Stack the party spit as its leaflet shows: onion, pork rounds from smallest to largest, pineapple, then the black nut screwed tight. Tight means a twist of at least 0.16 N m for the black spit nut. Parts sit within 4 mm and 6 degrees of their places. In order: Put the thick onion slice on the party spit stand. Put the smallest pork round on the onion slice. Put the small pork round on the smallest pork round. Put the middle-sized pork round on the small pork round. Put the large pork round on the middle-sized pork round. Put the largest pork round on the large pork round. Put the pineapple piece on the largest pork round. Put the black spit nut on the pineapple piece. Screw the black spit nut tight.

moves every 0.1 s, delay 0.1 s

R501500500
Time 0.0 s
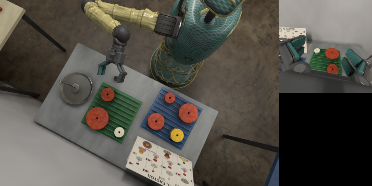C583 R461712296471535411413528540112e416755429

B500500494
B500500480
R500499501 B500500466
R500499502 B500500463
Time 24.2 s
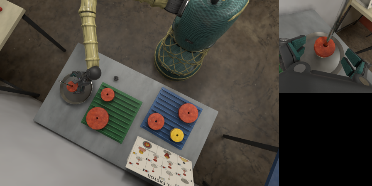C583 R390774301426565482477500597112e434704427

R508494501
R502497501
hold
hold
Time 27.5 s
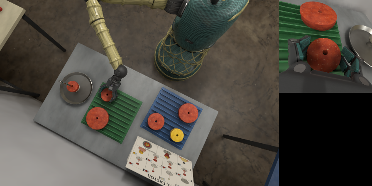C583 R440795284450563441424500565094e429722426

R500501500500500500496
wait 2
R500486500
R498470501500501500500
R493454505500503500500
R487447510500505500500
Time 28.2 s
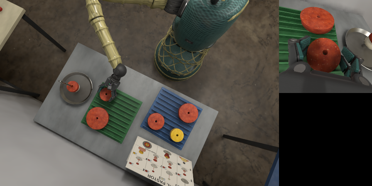C583 R439787284450564442424500565093e429719427

R478445517500508500500e503487523
R470445522500510500500
R467447524500511500500
R467446524500512501500
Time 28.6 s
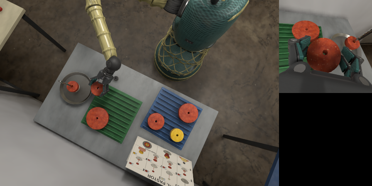C583 R428764292443564448433501574093e431713437

R467446524500513501500
R467447524500512500500
R468449523501512500500
R471452521501511501500
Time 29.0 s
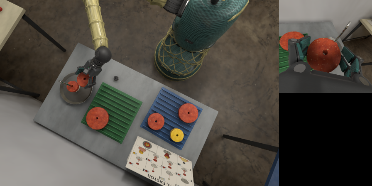C583 R413741303435564458447501585093e433708446

R478462516500509501500
R485475511500506501500e501498503
R492487506
hold
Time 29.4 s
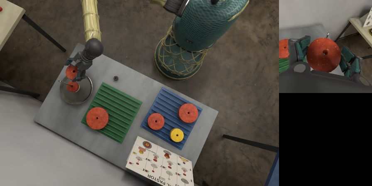C583 R404727309431564466456500590093e434705448

hold
hold
hold
R489499494
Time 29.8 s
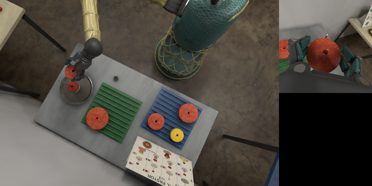C583 R404727310431564466456500590093e434705448

R476498487
R466499482
R463498481
R464497482
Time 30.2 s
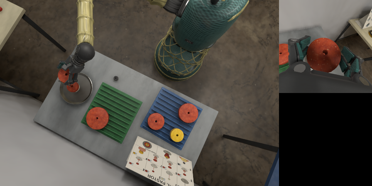C583 R392727304431564467456500590093e434704444

R468498483499500501500
R480504489
R491510495
R498512498
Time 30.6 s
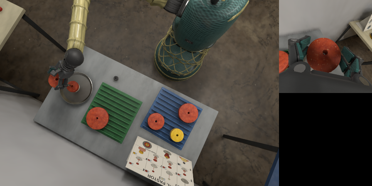C583 R381729298431564467457500590093e434704437

R500515500
R501523500
R501532500
R501542500
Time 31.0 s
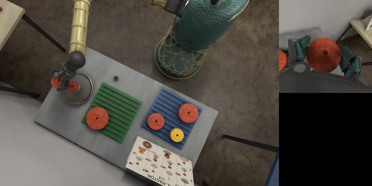C583 R380738298430563466457500590093e433706437

R501549500
R501553500500500500500e494520499
R502552500
R502545500
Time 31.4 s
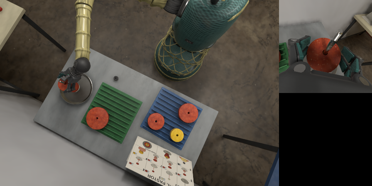C583 R380760298430563467457500590093e431713437

R501534501
R501522501
R501513500500500500519
R502505500
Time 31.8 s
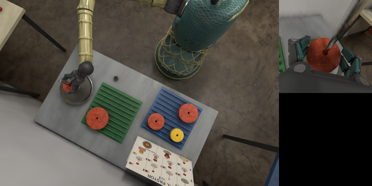C583 R380774298430563466457500590094e429718436

R502501500
hold
hold
hold
hold
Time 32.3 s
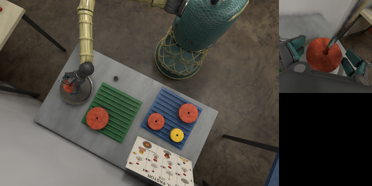C583 R380775298430563466457500590112e429719436

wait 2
R511491505
R523482509500499500500
R537477509501494503500
R546479504503487507500
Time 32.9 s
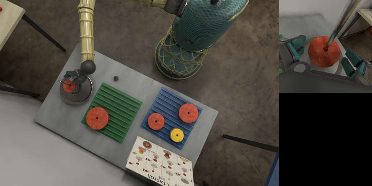C583 R385771300430563466456500590112e429718439

R545490495505480511500
R542500485505474513500
R539506480504472514500
R538506480503471515496e498511509
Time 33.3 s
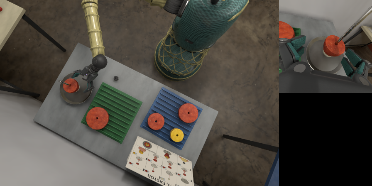C583 R404766298433556450434487574112e430717445

R539505480503471516500
R540505479502471516489
R540505478501471515500
R540504478499471515493
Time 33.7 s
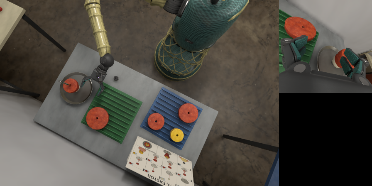C583 R420769289448545427415466540102e430720447

R540504478498471516500
R541504478498471516493
R541504478497471515500
R541503478495471515492
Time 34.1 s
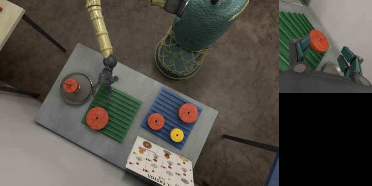C583 R438770279474534410416446504089e429722446

R541504478494472515500
R541505478494472515492
R540505479493472515500
R538505482493474514492
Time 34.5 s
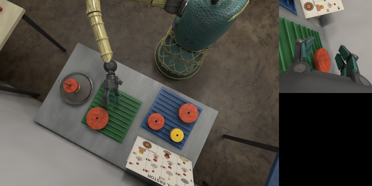C583 R455772270506525403435428477073e428727439

R536506484493475513500
R536506484492475513500
R537507484491475513500e499534473
R540508483490474513500e501531465
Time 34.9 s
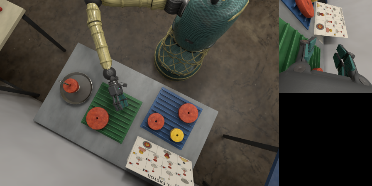C583 R472774262538520410463414466065e426741430

R541508483489473513500
R541510484488473513500
R540510486488473513500
R538509487488475512500
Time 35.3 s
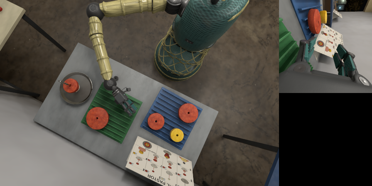C583 R489778255567517428494404472065e427752414

R531508489490479509500
R523507493493485506500
R513503496495492504500
R506501499498497502500
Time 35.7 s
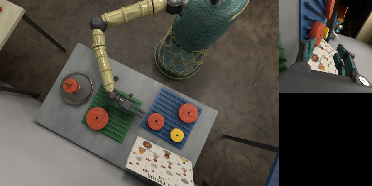C583 R502782250584519449515402488065e431757398

R501500500
hold
hold
R505508497e502508495
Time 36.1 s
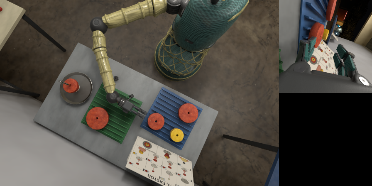C583 R504782250585519451517402490065e432758396

R510517495
R512523494
R513522493500499500500
R515519493
